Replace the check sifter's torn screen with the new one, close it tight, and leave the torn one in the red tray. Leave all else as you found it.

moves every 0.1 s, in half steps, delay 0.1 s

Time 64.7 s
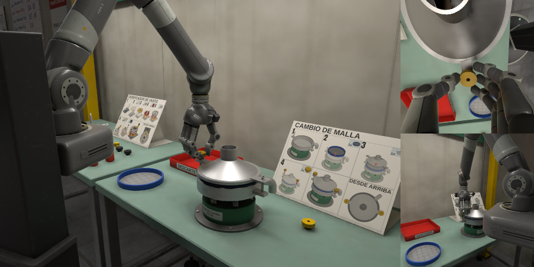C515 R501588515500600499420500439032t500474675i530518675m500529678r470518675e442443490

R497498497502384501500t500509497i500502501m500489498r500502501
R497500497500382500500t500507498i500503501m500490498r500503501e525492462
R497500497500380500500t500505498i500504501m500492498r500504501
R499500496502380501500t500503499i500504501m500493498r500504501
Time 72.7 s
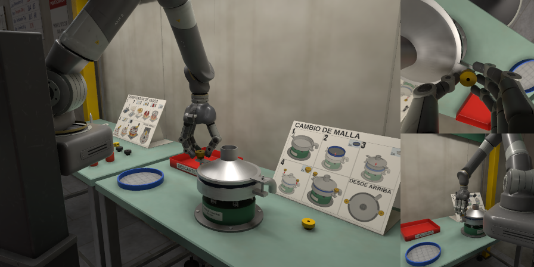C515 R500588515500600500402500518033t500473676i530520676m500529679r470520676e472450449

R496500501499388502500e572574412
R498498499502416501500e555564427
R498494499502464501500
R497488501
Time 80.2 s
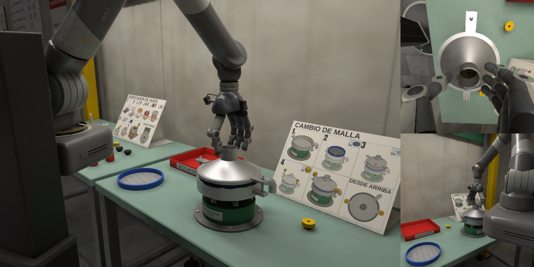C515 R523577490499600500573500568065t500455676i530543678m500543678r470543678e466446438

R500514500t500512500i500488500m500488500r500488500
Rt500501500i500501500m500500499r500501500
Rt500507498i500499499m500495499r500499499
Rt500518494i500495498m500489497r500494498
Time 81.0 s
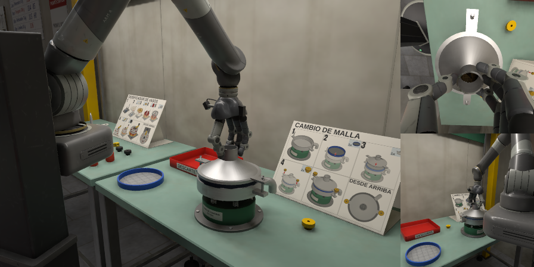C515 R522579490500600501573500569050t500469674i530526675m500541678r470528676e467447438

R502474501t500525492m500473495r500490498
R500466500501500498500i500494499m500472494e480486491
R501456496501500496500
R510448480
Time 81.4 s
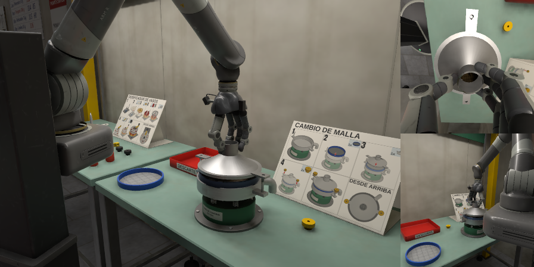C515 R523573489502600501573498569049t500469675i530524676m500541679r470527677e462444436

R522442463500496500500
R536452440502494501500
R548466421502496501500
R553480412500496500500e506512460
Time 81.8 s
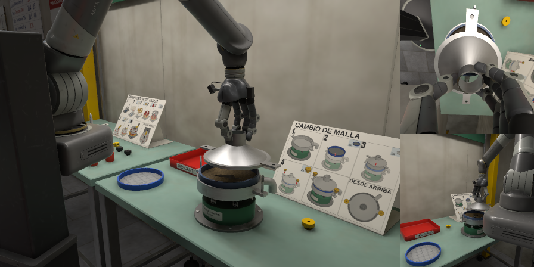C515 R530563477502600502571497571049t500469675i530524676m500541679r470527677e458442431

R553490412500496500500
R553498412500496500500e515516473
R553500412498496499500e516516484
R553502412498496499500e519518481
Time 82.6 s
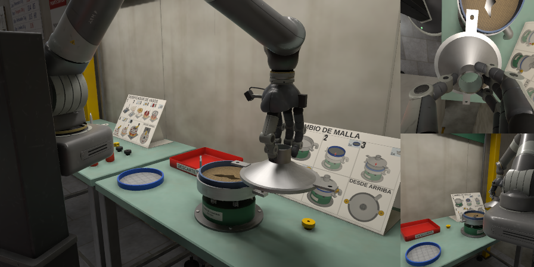C515 R554566438501600502565497576049t500469675i530524676m500541679r470527677e467452419

R540560435498496499500
R530578453500496500500
R520590471501496498500
R509596484499496497500
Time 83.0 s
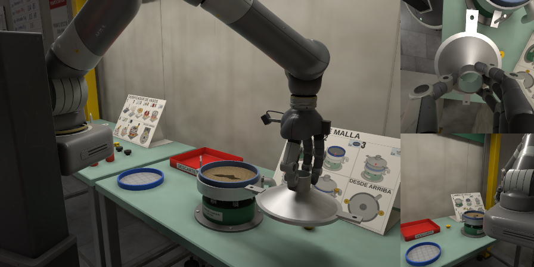C515 R561584427501600503563498578049t500469675i530524676m500541679r470527677e477463413

R503598490499496497500
R500596500501496498500e532552485
R499588502501496498500e530550486
R499566504e523538495
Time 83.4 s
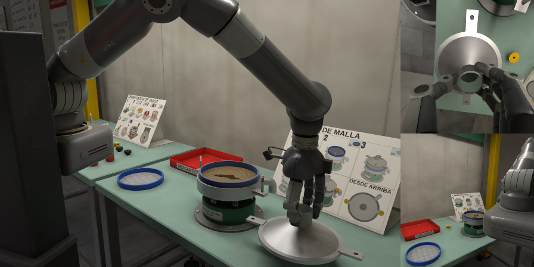C515 R562606425500600502560498580049t500469675i530524676m500541679r470527677e485476410

R499542504e513524498
R497518501
R497502501
hold
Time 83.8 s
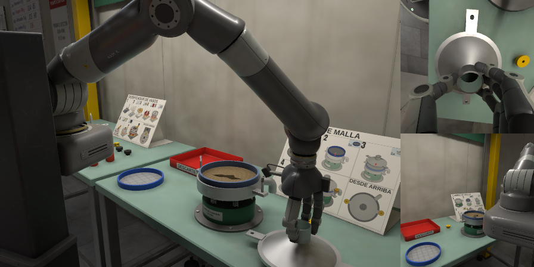C515 R562612425501600502560497580049t500469675i530524676m500541679r470527677e487479410

hold
hold
hold
R497512497
R495526496503500499500
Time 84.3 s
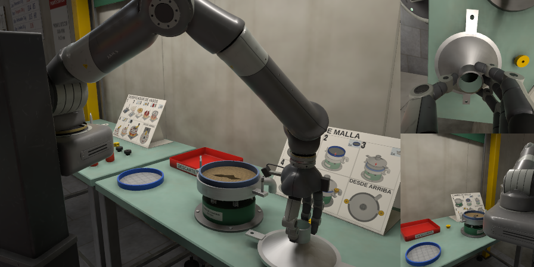C515 R562612425501600502560497580049t500469675i530524676m500541679r470527677e487480410

R497526497
R498518499t500518495i500496499m500478496r500492498
Rt500506498i500499499m500493499r500497499
R497504501t500499500i500501500m500501500r500501500
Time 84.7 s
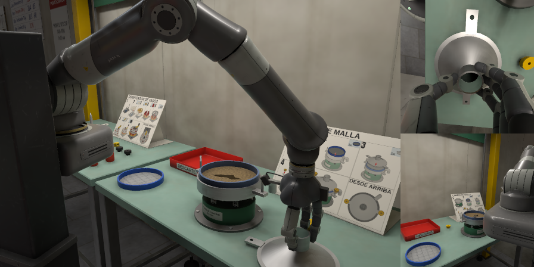C515 R561618425502600503560496580050t500469675i530524676m500541679r470527677e488482409

Rt500498500i500502500m500502500r500502500
Rt500497500i500504500m500503500r500504500
Rt500496500i500505500m500504500r500504500
Rt500486501i500519502m500511500r500516501
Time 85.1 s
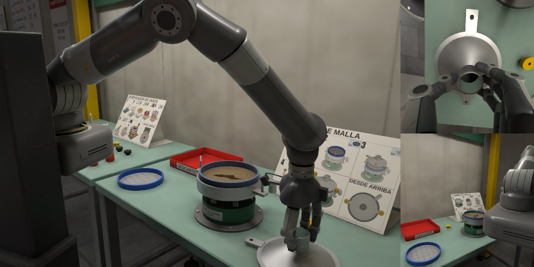C515 R561618425502600503560496580055t500466675i530526676m500544679r470530677e488483409

Rt500484501i500520502m500510499r500518501
Rt500487501m500505499r500514501
Rm500498499
Ri500503500m500495499
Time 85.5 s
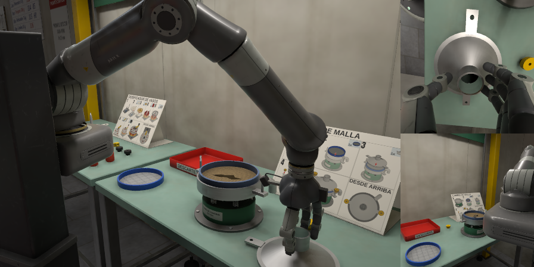C515 R561618425502600503560496580078t500452676i530545678m500553678r470547678e488483409

Rm500496500
hold
Ri500501500
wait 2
R500476500
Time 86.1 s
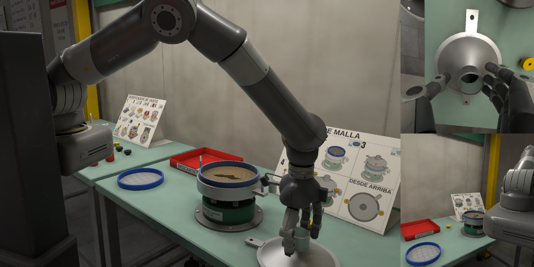C515 R561618425502600503560496580075t500450676i530547678m500548678r470547678e488483409

R499450502
R496424507500502500500
R489408515499504502500
R478408535499506502500e464436520
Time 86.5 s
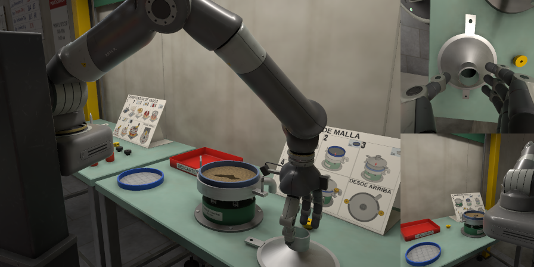C515 R560606426502600503561496579075t500450676i530547678m500548678r470547678e483472411

R467418557499508502500t500496500i500505500m500504500r500505500e464436526
R458436573499508502500t500487500i500513500m500512500r500513500e467440538
R452452585499506502500t500479500i500521500m500520500r500521500e470448543
R448466591499506502500t500476500i500522500m500525500r500522500e474456542
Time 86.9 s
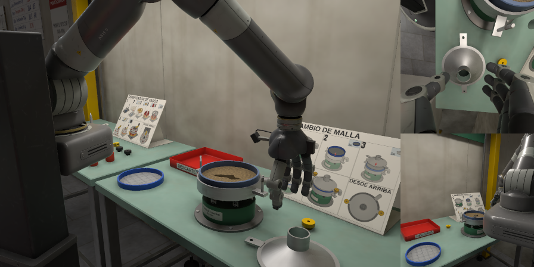C515 R553589439502600503565497576088t500444676i530555678m500555678r470555678e475459418

R446476590499506502500t500472500i500527500m500525500r500522500e480462544
R446484592499506502500t500474499i500523500m500518500r500524499e484468545
R447490594499506502500t500483499e485474546
R447496594499506502500i500507500m500509500r500510500e487480546
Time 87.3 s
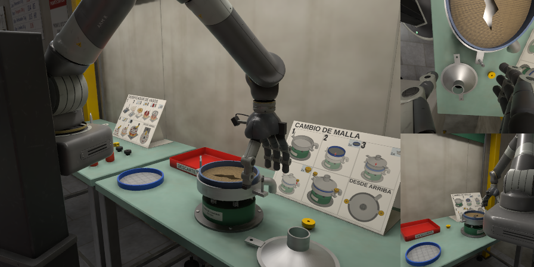C515 R541584460502600502569498572148t500413676i530587678m500583679r470585678e470451428

R445500594t500496499e490484545
R446502592500504500500t500498500e492486546
R449502587500506500500
R461504569
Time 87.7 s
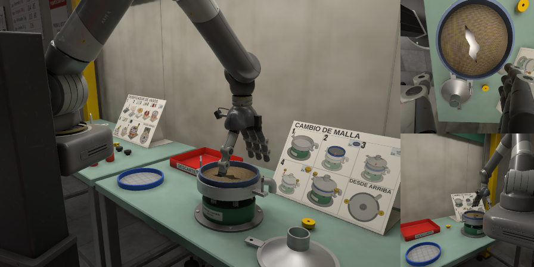C515 R529584480502600501572498570152t500407676i530591678m500591678r470591678e468448439

R472504550
R485502529502502501500
R491502514
R496500505
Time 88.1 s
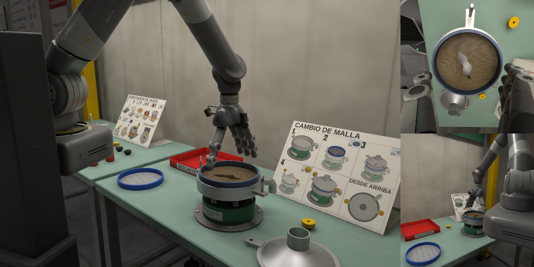C515 R524585490502600501573498568152t500407676i530591678m500591679r470591678e468447443

hold
hold
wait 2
Rt500496497i500505497m500504497r500505497
Rt500487491i500514492m500514492r500514492
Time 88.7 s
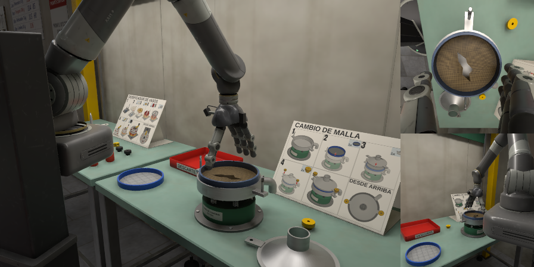C515 R523585490501600501573498568152t500407676i530591678m500591679r470591678e468447443

Rt500478484i500522486m500520487r500521487
Rt500476482i500522485m500521486r500521486
Ri500516488m500517488r500517488
hold
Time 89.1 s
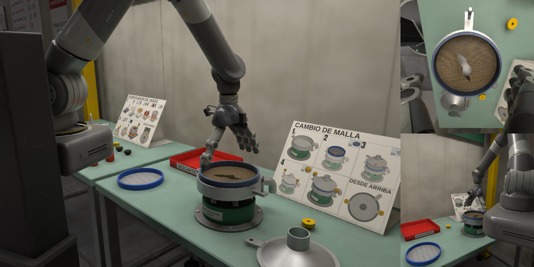C515 R523585490501600501573498568152t500387661i530612664m500611666r470612665e468447443

Ri500504497r500505496
hold
R500504500
R498516499
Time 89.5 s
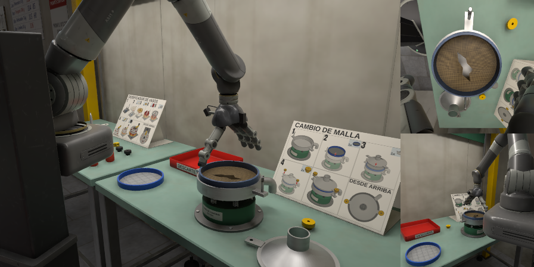C515 R523585490502600501573498568152t500380656i530617661m500618660r470619660e468447443

R498532499
R500548500
R499558502t500505505i500495503m500495502r500495503
R500550500t500506505i500494503m500489507r500488507
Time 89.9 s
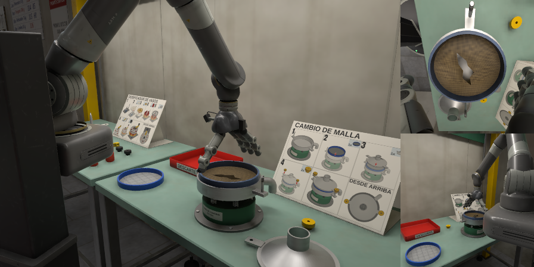C515 R523593490501600501573498568152t500380656i530618661m500618660r470619660e474452445

R500534500t500506506i500494503r500489507
R500514500t500507505i500495503m500496502r500496502
Rt500506505i500495504r500497502
R498500499t500503502i500499501m500495503
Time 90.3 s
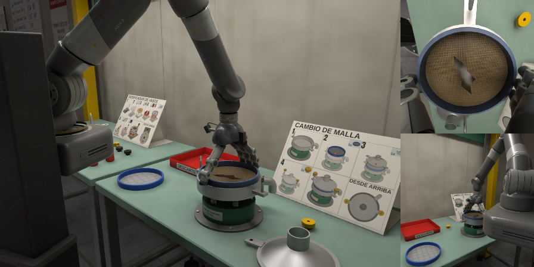C515 R523600490501600501573498568152t500387662i530611664m500611665r470609666e476454446

Rt500509505i500496501m500489506r500494503
Rt500517509i500492503m500484509r500490505
Rt500526513i500488506m500480510r500486507
R500500500m500480510
R500488500t500525512m500480510r500487506
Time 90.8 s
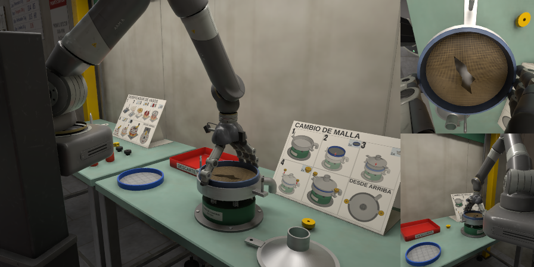C515 R523599490502600501573498568152t500390663i530605667m500609666r470605668e476454446

R500472500
R499448504500504500500e474476490
R498430512500510500500m500480510e464470493
R494422532500518500500e460466508
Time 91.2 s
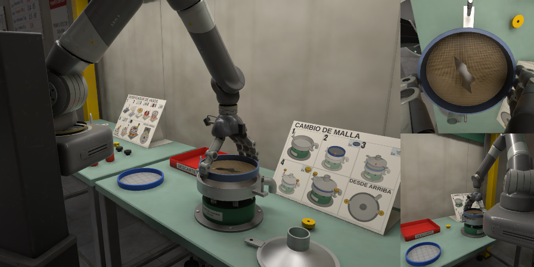C515 R523589491502600501576498565152t500390664i530605667m500609666r470605668e470449444

R490422558499522502500e463470524
R487438582499520502500e478484537
R484462596499520502500e494498546
R482484603500518500500e508510553
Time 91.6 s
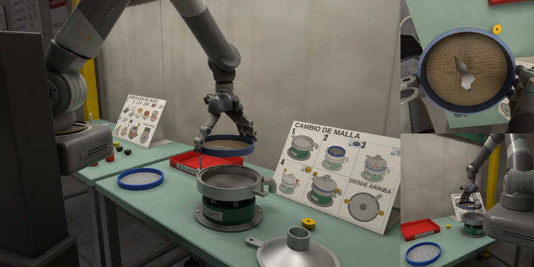C515 R520576508501600501585498552152t500390664i530605667m500609666r470605668e465445452

R481498605500516500500
R481508605500516500500t500523511m500478510
R482512608500516500500
R483514606501514498500
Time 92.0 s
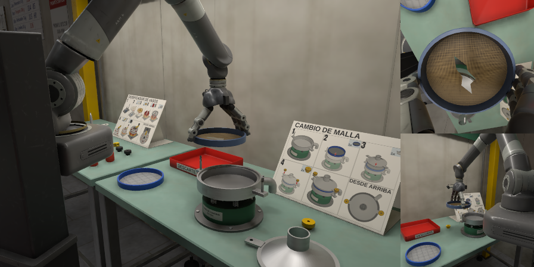C515 R516577531501600500592499540152t500390664i530605668m500609666r470605668e469450466

R481516605501514498500
R480516603503516499500
R482520603503516499500e513540565
R482524603501516498500e512548567
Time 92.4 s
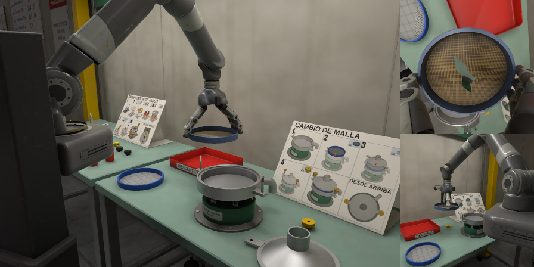C515 R512581554501600500596499528152t500390664i530605668m500609666r470605668e472458482

R484526604501516498500e507550571
R482530601503518499500
R483534600503518499500
R484540598503518499500t500522511
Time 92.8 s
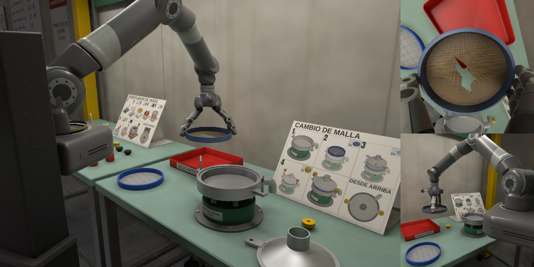C515 R508588577501600499599499515152t500390664i530605668m500609666r470605668e472471499

R482548595503518499500
R485558587501518498500
R487568580501520498500
R490578564503520499500
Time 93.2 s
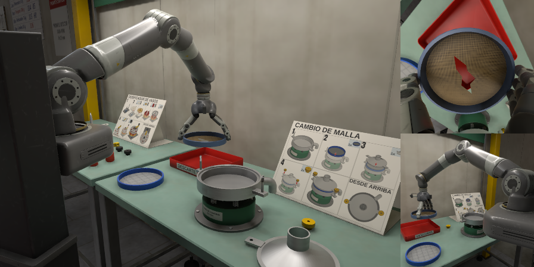C515 R504603599501600499600499497152t500390664i530605668m500608666r470604668e469489515

R492582546503518499500t500522511i500491504m500478511
R498568525503512499500
R501548511503506499500
R504524501503504499500
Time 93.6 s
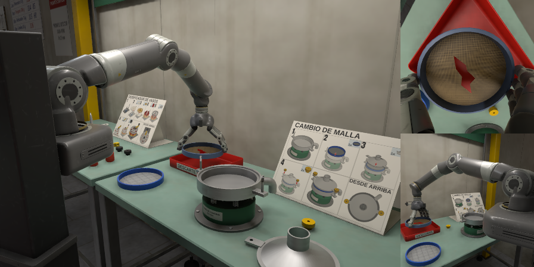C515 R503616604501600499599499489152t500390663i530604668m500608667r470604668e467504523

hold
hold
hold
R501520503
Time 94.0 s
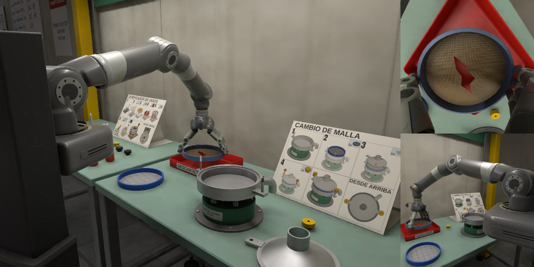C515 R504617604502600499599498488152t500389663i530604668m500608667r470604668e468504523

R505542504e508540502
R503558503
R504558501
R500542500
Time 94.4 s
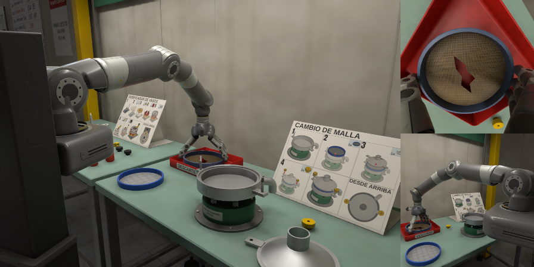C515 R504628604501600499599499488152t500390663i530604668m500608667r470604669e468514524

R498524499t500516509i500494503m500484508r500492504
R500508500t500505503i500498501m500495503r500497501
Rt500499499i500501499m500501499r500501499
R500506500t500498498i500502498m500502498r500502498
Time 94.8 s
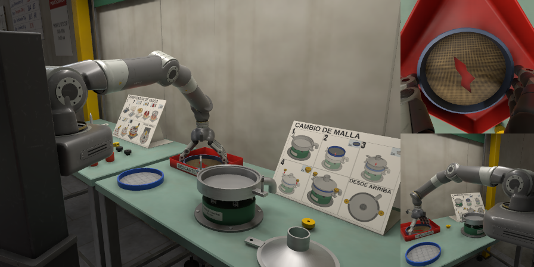C515 R504631604503600500599497488152t500388663i530605667m500609666r470605668e468516525

Rt500497497i500504498m500503497r500504498
R499502497t500496497i500505498m500503497r500504498
Rt500497497r500504498
Rt500498499i500504498m500505497r500505497
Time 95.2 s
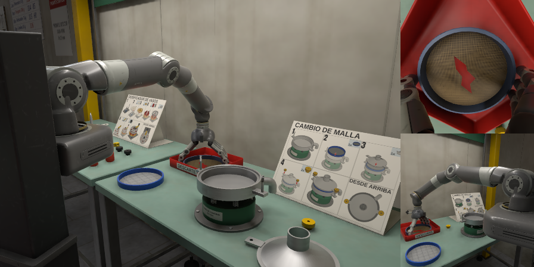C515 R504632604502600499599498488152t500385660i530610665m500612663r470609665e468516524

Rt500499499i500504498r500505497
Rt500499499r500505497
Rt500499499i500503498
Rr500502499
hold
Ri500501499
hold
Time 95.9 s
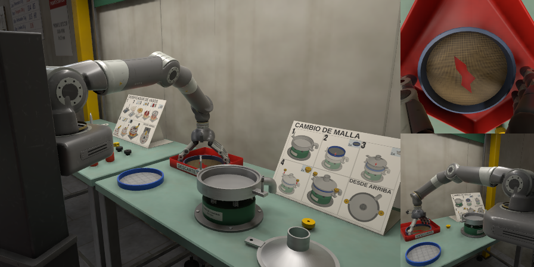C515 R504632604502600500599498488152t500383658i530615662m500616662r470615662e468516524

R500496500
R500478500
R500454500
R499426497
R492410493t500497497i500504498m500503498r500503498
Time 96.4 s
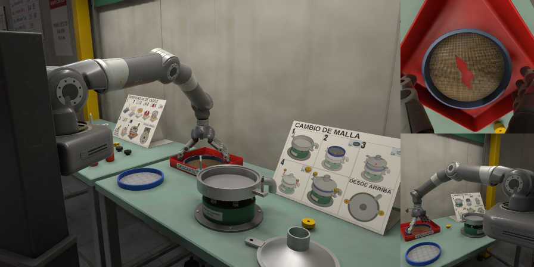C515 R504625604502600500599498488152t500383658i530615662m500616662r470615662e468508523

R468420481
R439444466t500497498
R420470456e488412471
R411490451e485426474
